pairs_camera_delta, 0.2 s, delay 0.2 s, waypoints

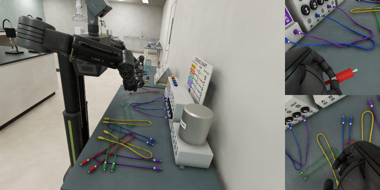R -60 -64 771, -21 -11 97, 33 93 18, 11, tips 14 23 91, 15 56 92, 5 37 62, -8 34 55, -18 33 50. L -46 -69 1457, -44 89 10, -71 -42 57, 0, tips 15 -31 91, 16 -45 92, 5 -38 52, -9 -36 47, -18 -35 43. Base. Camera 628, 9 -91 -41

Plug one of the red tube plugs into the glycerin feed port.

R: position x=+0 y=+0 z=-1 rotation rx=-0.1 ry=+0.1 rz=+0.0 grip=-1 thumb thumb_x=+0 thumb_y=-1 thumb_z=+0 index index_x=-1 index_y=+0 index_z=+0 middle middle_x=+0 middle_y=+0 middle_z=+0 ring ring_x=-1 ring_y=+0 ring_z=+0 little little_x=+0 little_y=+0 little_z=+1 | L: position x=+29 y=-4 z=+4 rotation rx=+4.3 ry=-18.6 rz=-5.2 thumb thumb_x=+0 thumb_y=-7 thumb_z=-3 index index_x=+2 index_y=+6 index_z=-3 middle middle_x=+0 middle_y=+1 middle_z=+1 ring ring_x=+0 ring_y=+0 ring_z=+0 little little_x=+1 little_y=+1 little_z=+1 | base forward=+0 left=+0 turn_left=+0.0
